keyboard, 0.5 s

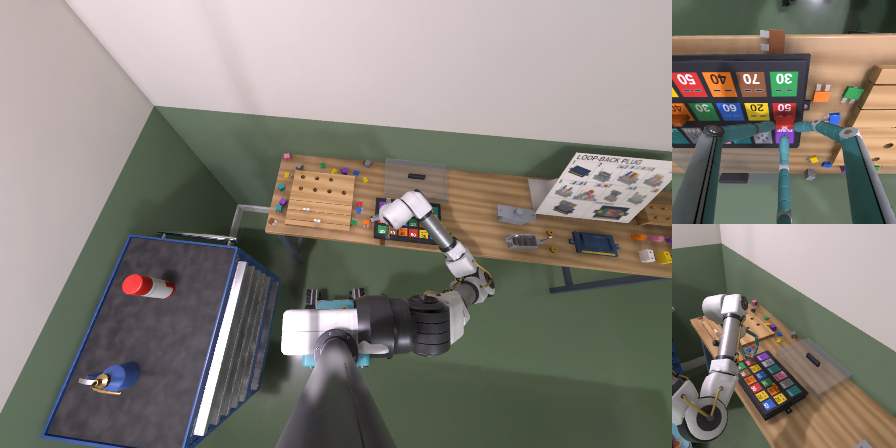R 209 1009 439, 6 91 41, -80 -20 56, 23, tips 0 -23 199, 18 13 199, -8 5 195. Base. Camera 1082, 0 93 36, 100 0 0

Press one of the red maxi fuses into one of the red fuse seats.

> a1 r2 k12 j2 z10 thumb 0 0 1 index 2 -1 1 middle -11 7 4
